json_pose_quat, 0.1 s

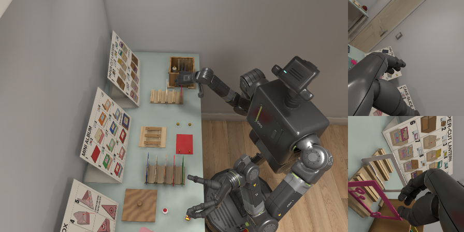R 208 -581 139, -15 -56 -81, 92 -37 9, 6, tips 15 36 124, 23 58 125, 7 57 125, -10 40 65, -21 39 60. L 536 190 496, 90 -43 0, -43 -90 -5, 96, tips 15 12 123, 21 -106 124, 4 -106 125, -13 -107 122, -28 -104 102. Base. Camera 746 507 1393, -25 -56 -79, -92 40 1
{"right": {"position": [0.208, -0.581, 0.139], "rotation": [0.203, 0.796, 0.523, -0.226], "gripper": 0.006, "thumb": [0.015, 0.036, 0.124], "index": [0.023, 0.058, 0.125], "middle": [0.007, 0.057, 0.125], "ring": [-0.010, 0.040, 0.065], "little": [-0.021, 0.039, 0.060]}, "left": {"position": [0.536, 0.190, 0.496], "rotation": [0.139, 0.685, -0.171, 0.694], "gripper": 0.096, "thumb": [0.015, 0.012, 0.123], "index": [0.021, -0.106, 0.124], "middle": [0.004, -0.106, 0.125], "ring": [-0.013, -0.107, 0.122], "little": [-0.028, -0.104, 0.102]}, "base": [0.000, 0.000, 0.000]}

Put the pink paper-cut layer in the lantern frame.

{"right": {"position": [0.207, -0.581, 0.139], "rotation": [0.204, 0.796, 0.523, -0.226], "ring": [-0.010, 0.040, 0.066]}, "left": {"position": [0.535, 0.190, 0.496]}}
